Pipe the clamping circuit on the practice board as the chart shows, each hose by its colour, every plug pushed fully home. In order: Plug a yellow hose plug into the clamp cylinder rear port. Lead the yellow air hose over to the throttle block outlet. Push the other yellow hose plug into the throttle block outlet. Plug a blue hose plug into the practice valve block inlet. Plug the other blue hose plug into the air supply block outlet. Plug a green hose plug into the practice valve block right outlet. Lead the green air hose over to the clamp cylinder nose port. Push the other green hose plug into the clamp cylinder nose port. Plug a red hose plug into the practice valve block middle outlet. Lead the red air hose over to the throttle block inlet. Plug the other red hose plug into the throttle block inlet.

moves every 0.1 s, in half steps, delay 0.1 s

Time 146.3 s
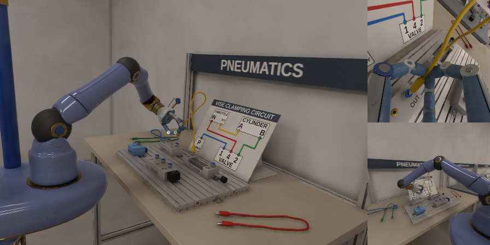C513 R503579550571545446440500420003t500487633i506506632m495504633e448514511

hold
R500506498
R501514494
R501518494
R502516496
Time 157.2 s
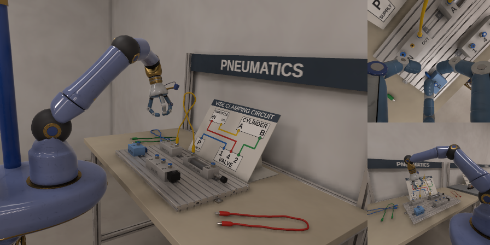C513 R480562556526595483430506428028t500478633i519511632m481511633e451497488

R502410496534540494500
R502446498540544497500
R502476498542544499500e475466441
R502492496544542501500
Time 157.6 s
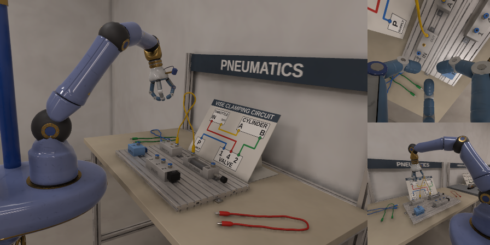C513 R480547556527596500414524455028t500478633i519511632m481511633e444488479

R502498496543540503500
R500498496541536505500
R500498496539532507500
R500500496535528508500
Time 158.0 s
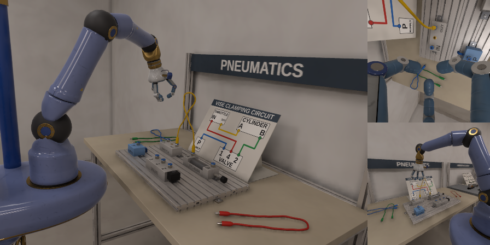C513 R480546556528594521405531489028t500478633i519511632m481511633e437481468

R502500498529524507500
R502500498523518507500
R500500498515512506500
hold
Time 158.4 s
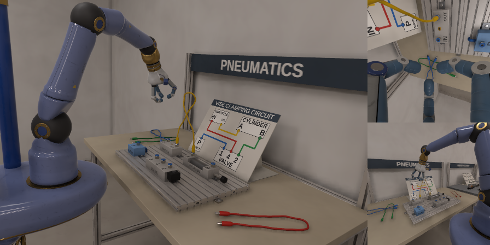C513 R481546556528590535404526511028t500478633i519511632m481511633e429478462

R500500502502502500500
hold
hold
B500502500
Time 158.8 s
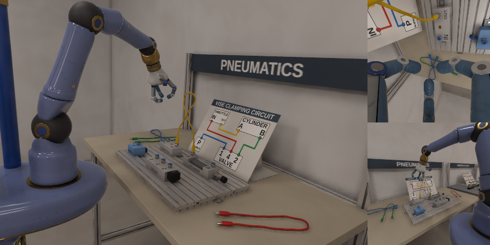C513 R481546556528589536404525513028t500478633i519511632m481511633e428477461

B500506501
B501513501
B501521502
B502528503
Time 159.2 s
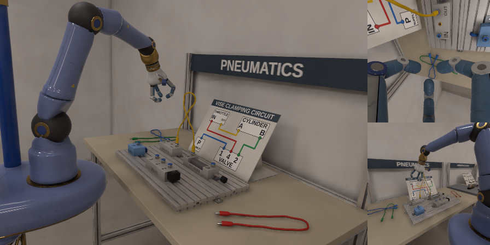C513 R479546559528589536404525512028t500478633i519511632m481511633e427477464

B502534504
B502540504
B502545504
B503549505
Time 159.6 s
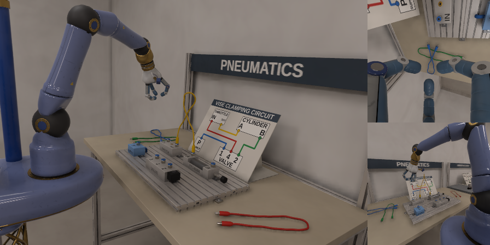C513 R471546574528589536404525511028t500478633i519511632m481511633e421477477

B503552506
B503554506
B503555505
B503555505
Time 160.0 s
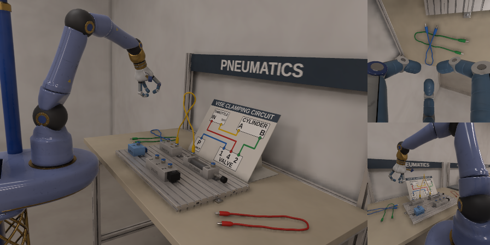C513 R459546595527589536404525510028t500478633i519511632m481511633e411477496

B503554506
R500498498 B503553506
B503550505
B502545504
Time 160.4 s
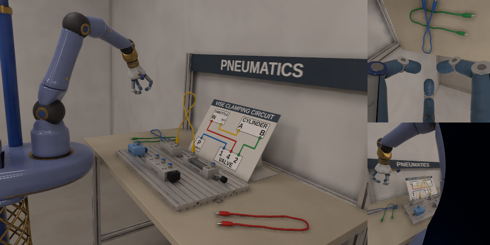C513 R446546616527589537404525508028t500478633i519511632m481511633e400477517

B502540504
B502534504
B502528503
B501522502
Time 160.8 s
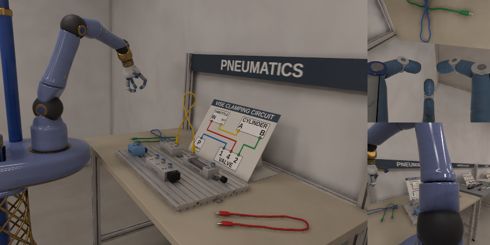C513 R437546631526589537404526507028t500478633i519511632m481511633e391477532

B501515501
hold
hold
hold
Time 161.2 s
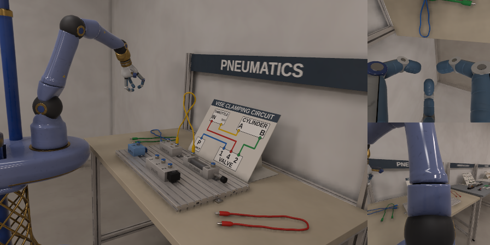C513 R435546636526589537404526507028t500478633i519511632m481511633e388477538

hold
hold
hold
R500500500500508504500
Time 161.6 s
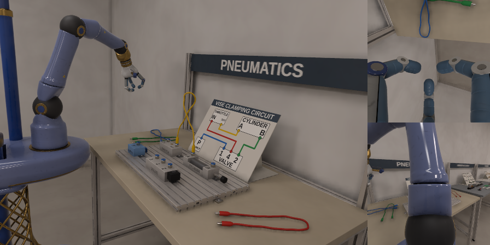C513 R435546636526589537404525507028t500478633i519511632m481511633e388477538

R500500500503518508500
R502500500505524511500
R506498497508530513500
R509500495510538517500
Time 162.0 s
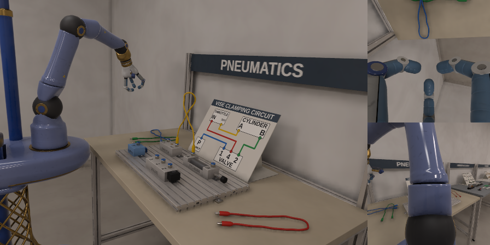C513 R435546635526590536404519520028t500478633i519511632m481511633e388477539

R511500493512542517500
R517500490514548516500
R523500487516554518500
R528500485520556518500
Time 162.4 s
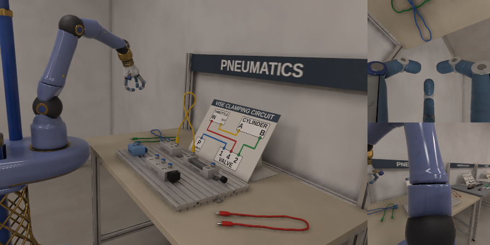C513 R438546634526589536414504552028t500478633i519511632m481511633e386477539

R532500484520556516500
R536498480520558516500
R540498479520558518500
R544500477518558518500
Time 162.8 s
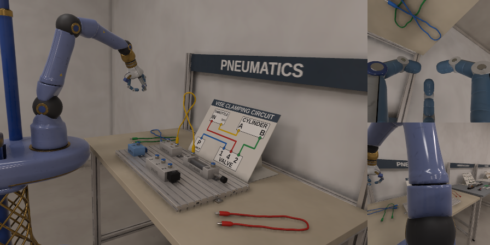C513 R445546630531587537443485581028t500478633i519511632m481511633e384476539

R546500476517558520500
R546500478518558520500
R546500476518558518500
R546502476518558518500
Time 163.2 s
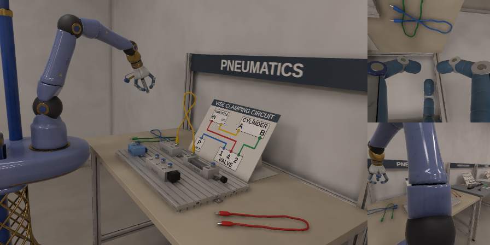C513 R455546625534587536484468593028t500478633i519511632m481511633e385477539

R544502477518556518500
R544506477520556518500
R544512477518558518500
R542522479517558522500
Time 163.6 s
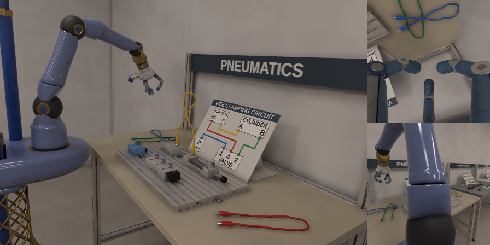C513 R464547620537587533528456585028t500478633i519511632m481511633e388477540

R538532483511556525500
R534546484506554530500
R531558486500554532500
R527574489496552535500e572542530
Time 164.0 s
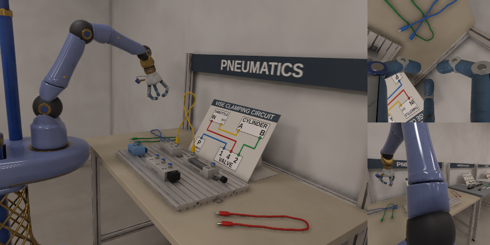C513 R471555616531592525567460563028t500478633i519511632m481511633e395481543

R523588491492550535500
R519602494488548534500
R514608496486544532500
R508604499485536526500
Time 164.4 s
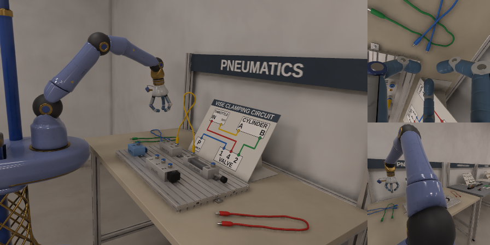C513 R476574614513599511592484536028t500478633i519511632m481511633e410491550

R506594497488528518500
R502580500491522511500
R500566500495518507500
R500552500497512504500
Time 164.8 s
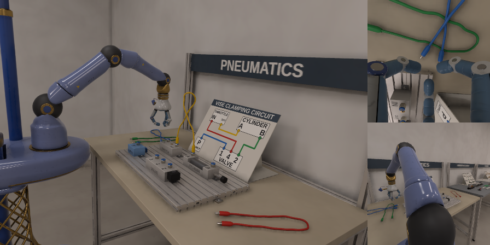C513 R476593614501600501599499517028t500478633i519511632m481511633e420503559

R500540500498508502500
R500522500
hold
hold
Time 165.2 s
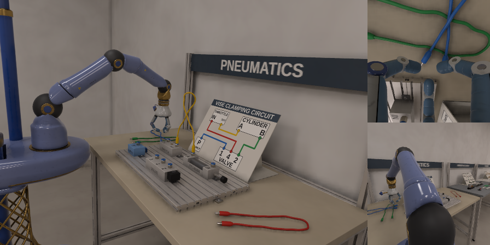C513 R476600614499600500599501512028t500478633i519511632m481511633e423507561

hold
R502510500
R502520498502500500500
R502528496
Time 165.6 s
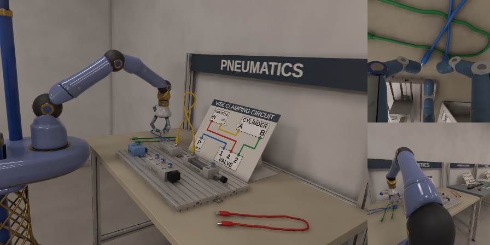C513 R476602614500600500599500512028t500478633i519511632m481511633e423507561

R502530496504500500500
R503532496506498499500
R503532496
R502532496504498502500
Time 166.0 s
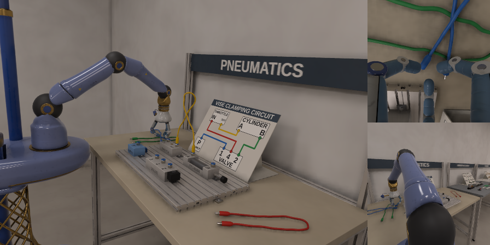C513 R477608613500600503599500513028t500478633i519511632m481511633e425509561

R502530498
R502526500
R500522500
R498518500
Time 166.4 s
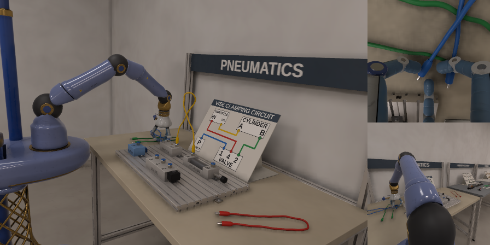C513 R477614613499600504599500514028t500478633i519511632m481511633e427512560

R500514500
hold
hold
Ri500500502
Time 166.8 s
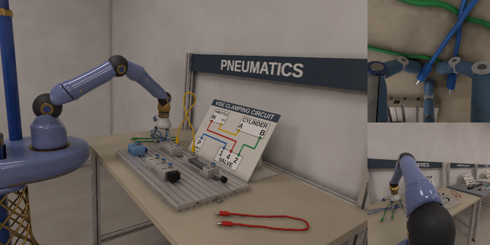C513 R477616613499600505599500513028t500478633i519511631m481511632e428513561

Ri500501503
Rt500503500i499500502m502498500
R498508498t500505500i497499502m504497500
hold
Rt500504500i501501501m504498500
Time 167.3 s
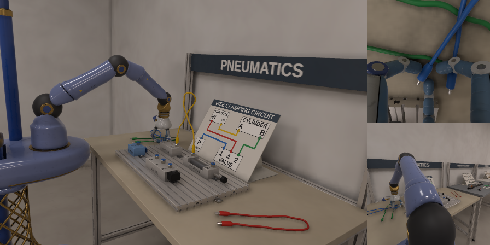C513 R477616613500600506599500513025t500480633i518510631m482510633e428513561

Rt500500499i500500501m501500499
Rt500503497i495497498m506497496
Rt500507495i489494495m510494493
Rt500510494i486492493m513492491
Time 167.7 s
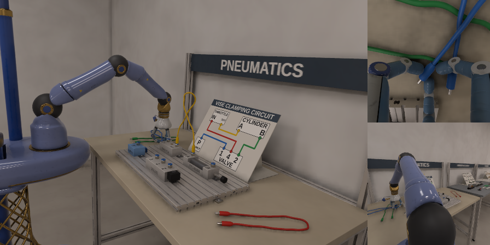C513 R477616613500600506599500513021t500482632i518510631m485509632e427513561

Ri488493493m510493493
hold
Rt500509495m507493495
hold
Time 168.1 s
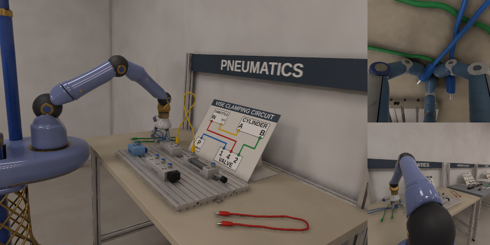C513 R477616613500600505599500514013t500484631i513509630m492508629e428513561

R498506496i491493494
hold
hold
hold
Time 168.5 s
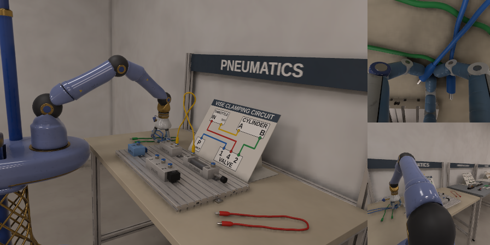C513 R477616613500600505599500514012t500484631i513509630m493508629e427513561

R500502498
R500500500
R500498500
R500498498
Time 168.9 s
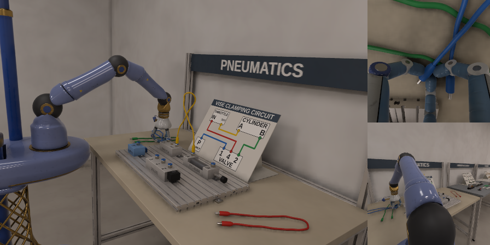C513 R477616613499600505599500514012t500484631i512509630m493508629e427513561

R500496498
Rt500507497i495495497m503494497
R502496500i496495498
R502496500
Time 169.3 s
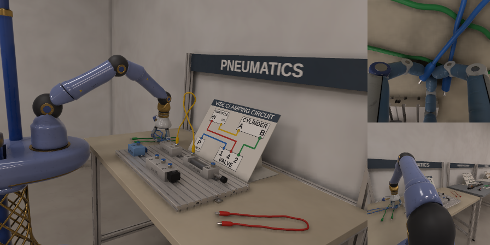C513 R477615613499600505599500514011t500484632i510509629m494509629e427513561

Rt500508496i496495497
R500498500
R500498500
hold
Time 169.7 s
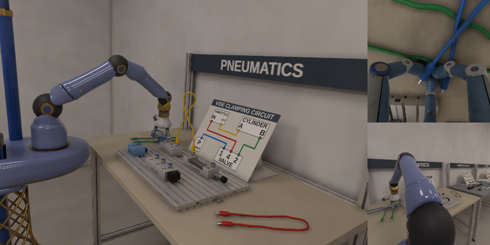C513 R477615613499600505599500514010t500484632i510509630m494509630e427513561

hold
R500486500
R500472500e497488490
R500458498500502500500e492482487
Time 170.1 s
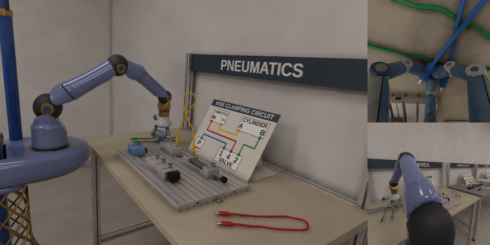C513 R477613613499600505599500514010t500484632i510509630m494509630e427512561

R499448494e488476487
R499434490500504498500e480466484
R500422486504508498500
R501410476507514493500
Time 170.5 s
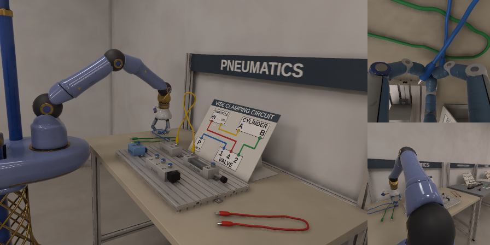C513 R477601612501600505599499511010t500484632i510509630m494509630e424507558

R501402462513516488500t500509495i495494496m504493496
R501404443516518484500t500510495i494493495m505492495
R501414427520522483500t500509495i496494496m504493496
R503434409524524481500t500510495i495493495m505492495
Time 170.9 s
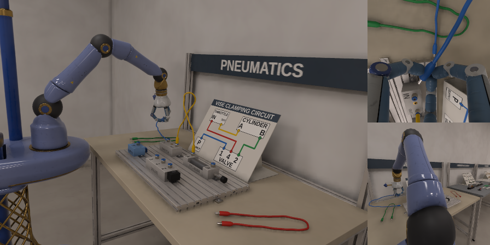C513 R478582603511598514599489498010t500484632i509509630m494509630e414493548

R504454395528524481500t500508496i497494497m503493497
R505472387530524480500
R506484382528522483500
R506494380528522485500m503493496
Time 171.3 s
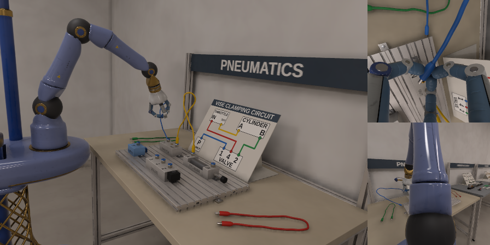C513 R479573581529591530595477477010t500484633i509509630m494509630e397480533

R506500380530522484500
R506502382530520484500
R504504381533518486500t500509495i496494496
R506504380535518488500e486510415
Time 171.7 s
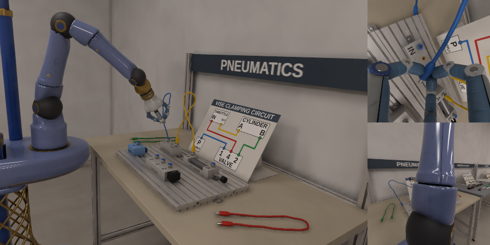C513 R480572557544579543587474459010t500484633i509509630m494509630e387477521

R506506380535520488500i495494495m504493495e490520402
R506510382537520488500t500511494i494493494m505492494e493530394
R505516389539518487500t500509494i495494495m504493495
R506524401539516489500t500508495i497494496m503493496
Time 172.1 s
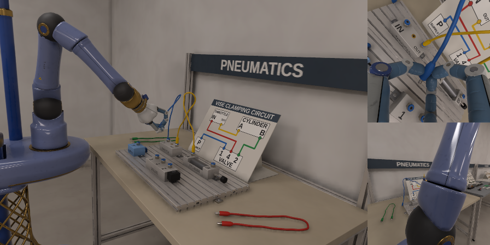C513 R481574533557561554578480441010t500484633i509509630m494509630e385481502

R504534417536516494500
R503542439528514501500
R501548462521512508500
R502544480515508508500
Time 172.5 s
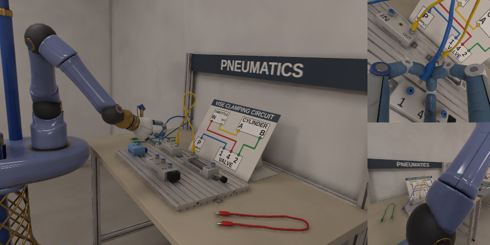C513 R482581518565546561571493430010t500484633i509509630m494509630e385492482

R501536492509506507500
R500520496
R498506500500502502500
hold
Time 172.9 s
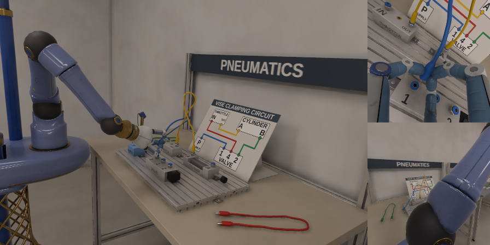C513 R483587516565545561568500427010t500484633i509509630m494509630e387498475

hold
hold
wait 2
R502512502
R502522504
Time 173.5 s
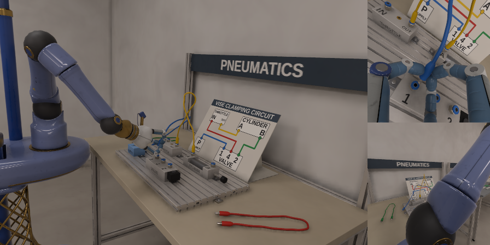C513 R482587516565545560568500427010t500484633i509509630m494509630e387498476

R502524502
R500520500
R500518500
R498516498
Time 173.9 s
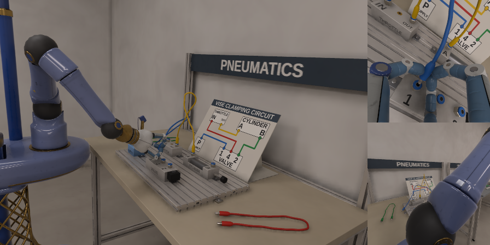C513 R483591516565545561568500427010t500484633i509509630m494509630e389501473

R495508495
R491502491
R489500489t500509495i496495496
R488500487
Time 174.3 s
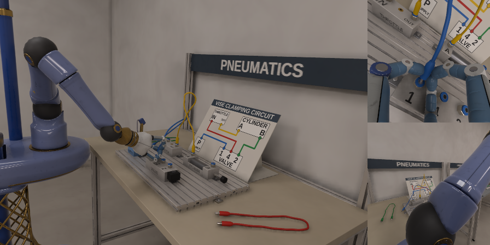C513 R482593516565545561568500427009t500484632i509508630m495509630e389503472

R488504485t500510494i495494495m503492495
R490508483t500511493i493494494m504491494
R495508489t500512493i493493494m504490494
R501510492
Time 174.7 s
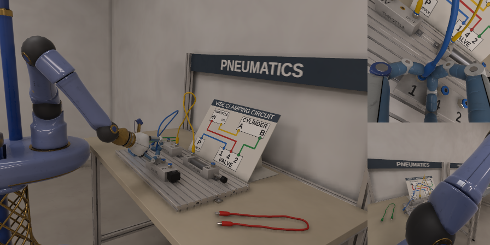C513 R480593514565545561568500427009t500484633i509508630m496509629e388502471

R503512496
R504512498
hold
R502508498
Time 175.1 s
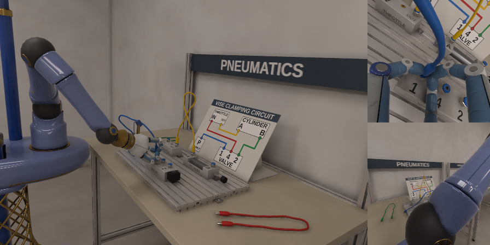C513 R480594513565545561568500427009t500484633i509508630m497509629e388503470

hold
hold
hold
hold
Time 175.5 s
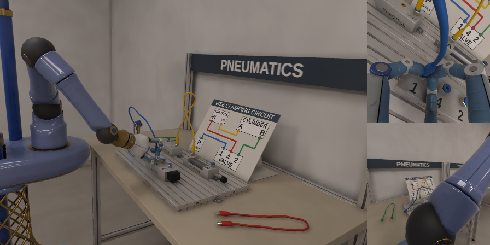C513 R480595513565546560568499427009t500484633i509508630m497509629e388503471

hold
hold
hold
hold
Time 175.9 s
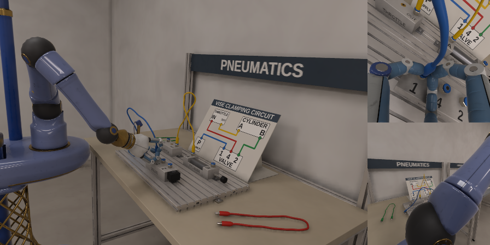C513 R480595513565546560568500427009t500484633i509508630m497509629e388503471

hold
hold
R504508498497500506500t500514491i490492491m506490491
R506508497490500513500t500519487i484489485m512486485
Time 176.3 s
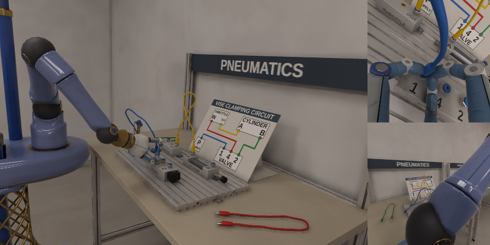C513 R480595513565546560568500427009t500484633i509508630m497509629e388503471

R506510497486500516500t500519486i483488484m512486484
R503514496486500514500
R503518496487502512500
R503522494491502509500
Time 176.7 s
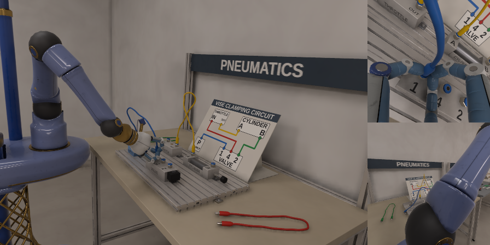C513 R480595514560556557569500427009t500484632i510507630m498509629e391497478

R503524494495500507500
R503526492
R501524494
hold
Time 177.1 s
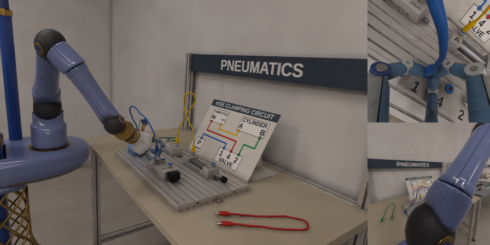C513 R480597514557561555569501427009t500485631i511507629m499509628e393496481

hold
hold
R501512492
R501502494
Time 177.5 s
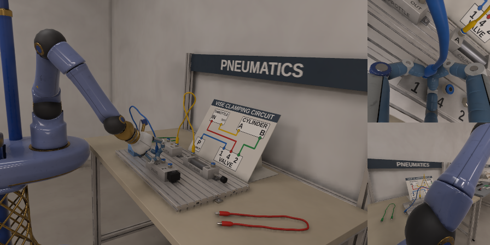C513 R480597514557561555568501427008t500486630i510507629m498509628e393496481

R502500496
hold
hold
Rt500509495i491494493m507493493
R502500498496500500500t500500499i499500500m501500500
